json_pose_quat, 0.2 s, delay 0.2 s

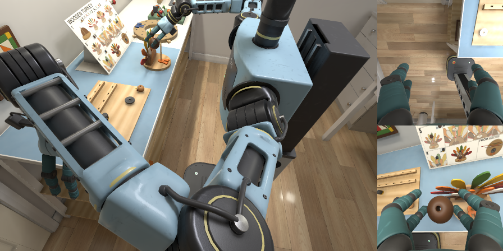R 476 -413 973, 65 11 -75, -5 -98 -19, 68, tips 19 -42 131, 19 42 131, -19 32 132, -19 -32 131. L 420 343 1073, 0 0 -100, 0 -100 0, 112, tips 19 66 131, 19 -66 131, -19 -66 131, -19 66 131. Base. Camera 193 534 1468, 4 -66 -75, -99 -15 8
{"right": {"position": [0.476, -0.413, 0.973], "rotation": [0.079, -0.935, 0.056, -0.342], "gripper": 0.068, "thumb": [0.019, -0.042, 0.131], "index": [0.019, 0.042, 0.131], "middle": [-0.019, 0.032, 0.132], "ring": [-0.019, -0.032, 0.131]}, "left": {"position": [0.420, 0.343, 1.073], "rotation": [0.001, 1.000, 0.000, -0.001], "gripper": 0.112, "thumb": [0.019, 0.066, 0.131], "index": [0.019, -0.066, 0.131], "middle": [-0.019, -0.066, 0.131], "ring": [-0.019, 0.066, 0.131]}, "base": [0.000, 0.000, 0.000]}

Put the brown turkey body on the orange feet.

{"right": {"position": [0.469, -0.512, 0.973], "rotation": [0.084, -0.936, 0.034, -0.341], "middle": [-0.019, 0.023, 0.131], "ring": [-0.019, -0.024, 0.129]}}
